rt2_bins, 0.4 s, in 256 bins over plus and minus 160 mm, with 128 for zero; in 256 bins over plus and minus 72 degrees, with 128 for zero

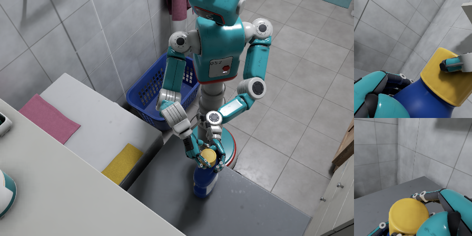R 486 -144 258, 20 68 -71, 96 -28 0, 46, tips 10 9 82, 16 67 83, 4 63 83, -6 27 43, -14 26 38. L 494 -138 200, 70 -71 -3, -71 -70 0, 48, tips 12 6 81, 14 -51 83, 4 -53 85, -8 -55 81, -17 -56 72. Camera 843 -252 1085, -52 4 -85, 16 98 -6

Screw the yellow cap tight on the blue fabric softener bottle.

0 128 128 128 128 128 114 133 130 136 121 128 124 128 128 123 126 128 128 127 128 128 127 128 128 128 128 128 128 120 128 128 128 128 128 128 128 128 128 128 128 128 128 128 128
